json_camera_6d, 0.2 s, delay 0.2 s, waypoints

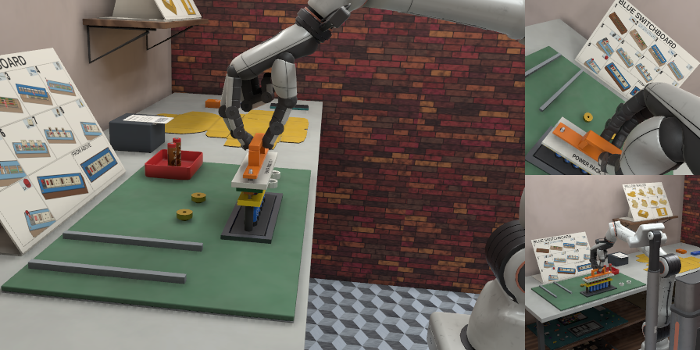R -8 -64 905, -4 96 29, -99 -7 9, 13, tips 22 50 176, 34 84 178, 9 84 177, -14 60 80, -31 59 72. Base. Camera 368, 4 -95 -30
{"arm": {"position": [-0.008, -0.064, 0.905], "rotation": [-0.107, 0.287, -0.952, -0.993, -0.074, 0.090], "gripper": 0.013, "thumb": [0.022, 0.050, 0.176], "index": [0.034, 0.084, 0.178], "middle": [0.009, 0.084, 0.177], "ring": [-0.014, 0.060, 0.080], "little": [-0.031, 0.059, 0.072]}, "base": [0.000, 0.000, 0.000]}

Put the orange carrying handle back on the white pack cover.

{"arm": {"position": [-0.008, -0.058, 0.907], "rotation": [-0.108, 0.287, -0.952, -0.993, -0.075, 0.090], "gripper": 0.000, "thumb": [0.023, 0.063, 0.172], "index": [0.033, 0.078, 0.176], "middle": [0.008, 0.078, 0.175], "ring": [-0.014, 0.061, 0.079], "little": [-0.030, 0.059, 0.073]}, "base": [0.000, 0.000, 0.000]}
